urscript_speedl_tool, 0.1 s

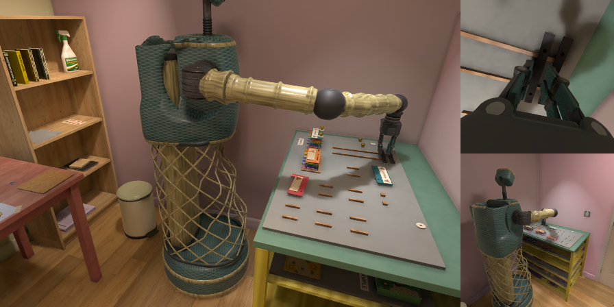R 756 578 1261, 0 100 0, 94 0 -34, 26. Base. Camera 632, 0 43 90, 100 0 0

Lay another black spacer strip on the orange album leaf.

speedl(in_tool([-0.006, 0.003, 0.039, 0.00, 0.00, 0.00]), a=5)
rq_move(197)
set_base([0.000, 0.000, 0.00])
